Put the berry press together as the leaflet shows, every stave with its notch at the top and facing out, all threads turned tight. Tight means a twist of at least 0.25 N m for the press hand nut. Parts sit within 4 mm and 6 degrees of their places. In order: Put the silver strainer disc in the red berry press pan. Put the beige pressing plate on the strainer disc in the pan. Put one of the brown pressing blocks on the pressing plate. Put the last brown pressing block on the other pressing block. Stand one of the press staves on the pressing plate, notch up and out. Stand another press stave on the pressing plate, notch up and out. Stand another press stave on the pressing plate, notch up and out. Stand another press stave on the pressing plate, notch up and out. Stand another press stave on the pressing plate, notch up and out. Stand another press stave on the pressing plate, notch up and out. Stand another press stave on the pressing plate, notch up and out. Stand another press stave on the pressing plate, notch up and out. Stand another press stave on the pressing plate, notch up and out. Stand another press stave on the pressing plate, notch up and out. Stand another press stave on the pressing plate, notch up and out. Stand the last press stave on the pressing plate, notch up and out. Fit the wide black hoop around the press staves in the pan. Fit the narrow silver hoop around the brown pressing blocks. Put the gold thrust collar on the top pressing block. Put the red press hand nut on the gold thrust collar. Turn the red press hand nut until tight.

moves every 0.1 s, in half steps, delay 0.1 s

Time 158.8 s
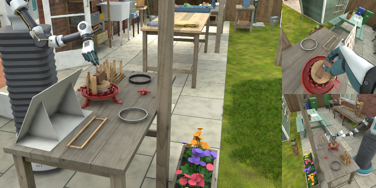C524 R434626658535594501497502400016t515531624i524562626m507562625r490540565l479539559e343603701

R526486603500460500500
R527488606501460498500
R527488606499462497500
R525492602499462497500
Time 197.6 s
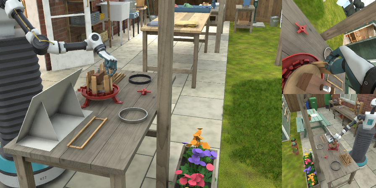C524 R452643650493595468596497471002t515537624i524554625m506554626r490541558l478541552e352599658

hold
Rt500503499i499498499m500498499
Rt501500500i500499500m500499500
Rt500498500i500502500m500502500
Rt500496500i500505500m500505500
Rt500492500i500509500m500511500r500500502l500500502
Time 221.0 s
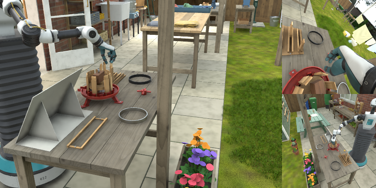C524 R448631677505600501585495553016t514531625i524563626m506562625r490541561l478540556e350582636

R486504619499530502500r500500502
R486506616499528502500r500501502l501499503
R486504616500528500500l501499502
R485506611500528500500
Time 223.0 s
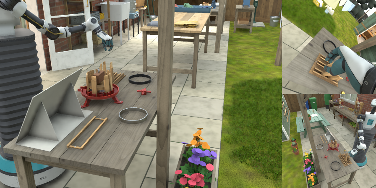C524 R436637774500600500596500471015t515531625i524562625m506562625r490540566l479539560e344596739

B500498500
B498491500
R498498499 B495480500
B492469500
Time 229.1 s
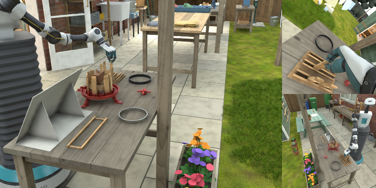C524 R444649750500600500596500471002t515540624i524558625m506556625r490540559l479540554e352597713

R504400469498482499500
R507400451499474502500
R510396444500470500500r500502499l500501499
R508398442500468500500
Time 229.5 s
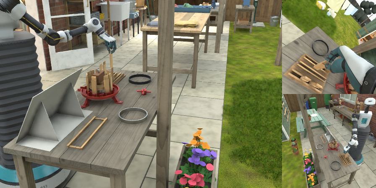C524 R445629743500600500599500485002t515540624i524558625m506556625r490541558l479540553e353600709

R508400445500468500500
R508396445500468500500
R510396444498468499500
R509398441498468499500
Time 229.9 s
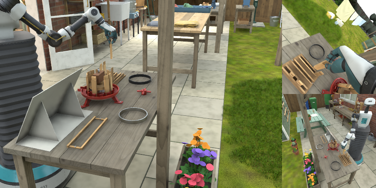C524 R448608731500600500600500508002t515540624i524558625m506556625r490543557l478541552e361599701

R507406437500466500500
R506414431500462500500
R507434427500462500500
R505456426502462501500
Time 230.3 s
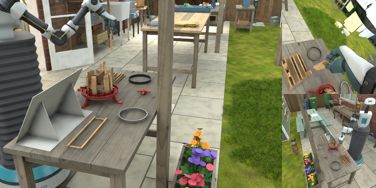C524 R450590717501600500594499534002t515540624i524558625m506556625r490543557l478541552e373594686

R502474423502462501500
R501486421500460500500
R498494421500460500500
R497496423502462501500
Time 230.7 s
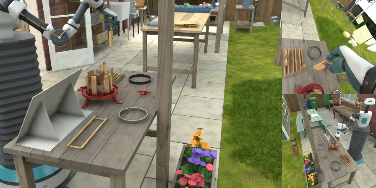C524 R451586700501600500581499559002t515540624i524558625m506556625r490543557l478541552e378590658

R494496423502462501500
R493498422502460501500
R490498423502460501500
R488500422502462501500
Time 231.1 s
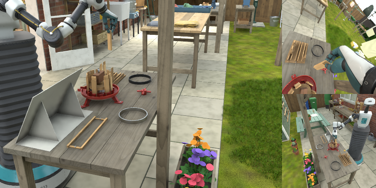C524 R451586683500600500561500579002t515540624i524558625m506556625r490543557l478541552e377579632

R487506420503462499500
R483514423503462499500
R482522424502462501500
R482528424502460501500
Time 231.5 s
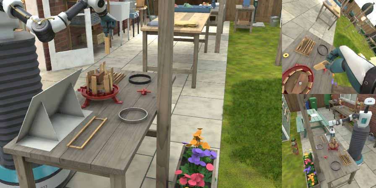C524 R448589667500600501537499593002t515540624i524558625m506556625r490543557l478541552e371566614

R479536425500460500500
R477542424500460500500
R476544425500460500500
R476546425500460500500
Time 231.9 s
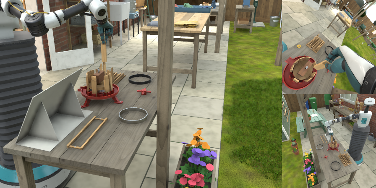C524 R444597650500600502509498600002t515540624i524558625m506556625r490543557l478541552e368560609

R476546425500460500500
R476552433499462502500
R482572452499472502500
R487594477499484502500
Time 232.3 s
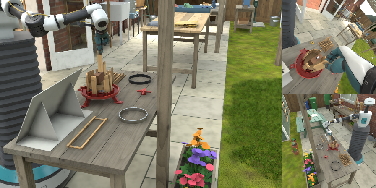C524 R440608635499600502482498598002t515540624i524558625m506556625r490543557l478541552e370565613

R491600499
R492594512t499508498i499497500
R493574517498500499500
R494550515
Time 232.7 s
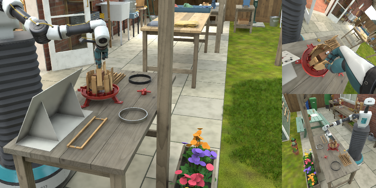C524 R439629634498600502478497597002t515540625i524558625m506556625r490543557l478541552e370575619

R493524510
hold
hold
hold
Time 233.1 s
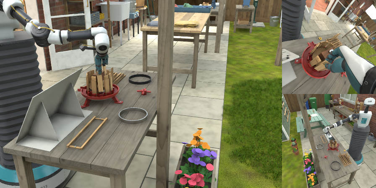C524 R439634636499600502478498597002t515540625i524558626m506556625r490543557l478541552e370577620

hold
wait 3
R497494505
hold
R496496502
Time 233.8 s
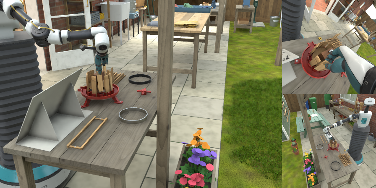C524 R439634636499600502478498597002t515540625i524558626m506556625r490543557l478541552e370577620

hold
R497498501500498500500
R501498503501492503500
R504500505502486504500
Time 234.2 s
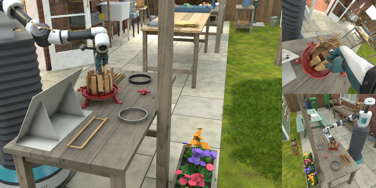C524 R439634636498600502475498597002t515540625i524558626m506556625r490543557l478541552e372577622

R502504508502488504500
R498506506
R494506501
R493506500
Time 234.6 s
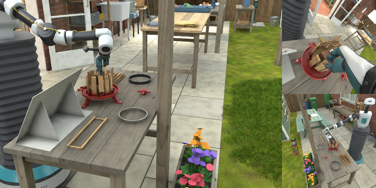C524 R440636637496600503470496595002t515540625i524558626m506556625r490543557l478541552e376578629

R494512501
R496518502
R495522504
R494524501
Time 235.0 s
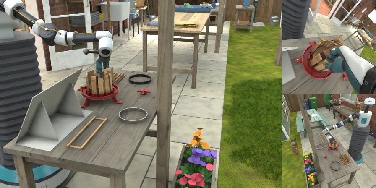C524 R440640637496600503470496595002t515540625i524558626m506556625r490543557l478541552e377578631

R496514502
R495502504
hold
hold
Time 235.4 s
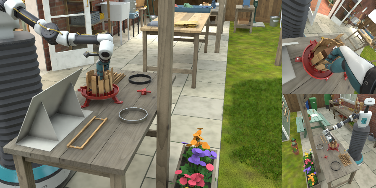C524 R440643637496600503470496595002t515540625i524558626m506556625r490543557l478541552e378578634

R496496499t501506498m500497499
R496496499t500502500i500499500m500499500
R494496501t500499500i500501500m500501500
R493492500t500497500i500503500m500503500
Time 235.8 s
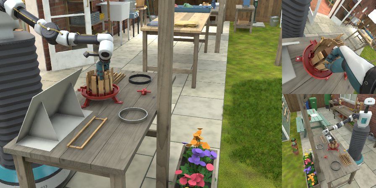C524 R440643636496600503470496595003t515539625i524558626m507557626r490543557l478541552e379578634

R494474498t500495500i500506500m500505500
R494452501t500491499i500506500m500507500r500500503l500500502
R492432509499496497500t500494500i500502500m500503500r500500504l500499503
R486422524502492494500i500499500r500498506
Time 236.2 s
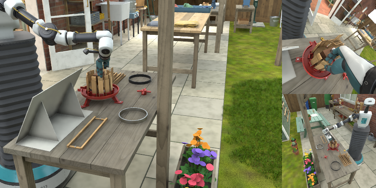C524 R440635637497600502469497595017t515532625i524564626m507563626r490543559l478541553e375577628

R478430550503488488500r500500504l501498504
R471448577506482485500t500501500r500500502
R466468596508476481500r500500502l501499503
R466482603509474480500
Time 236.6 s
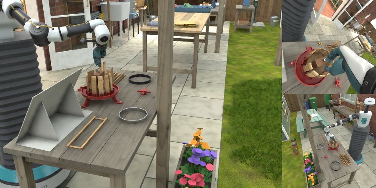C524 R435624651507600505457498590016t515531625i524562626m507562626r490542563l479539557e368575616

R465494604511474481500l500500502
R468502604512474479500r500499501
R468514599512476479500
R469526595512476482500r500499501l500500501
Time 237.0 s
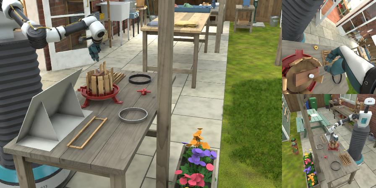C524 R429625672520597515441499581015t515532625i524562626m507562626r490541565l479539559e364580616

R473528581510480485500
R481522562508484488500
R489512534505492493500
R494504513
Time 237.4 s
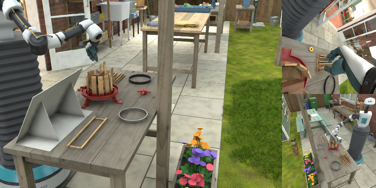C524 R425630685525594523432500573015t515532625i524562626m507562626r490540565l479539560e362590623

hold
hold
R499496502
R499496502
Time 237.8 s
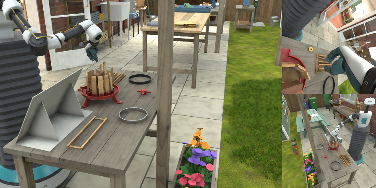C524 R425630685525594523432500573015t515532625i524562626m507562626r490540565l479539560e362590623

hold
R500498500
hold
hold
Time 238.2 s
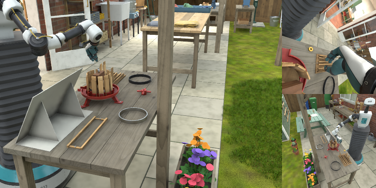C524 R425630685525594523432500573015t515532625i524562626m507562626r490540565l479539560e362590623

hold
B500499500
B500494503
B499486507
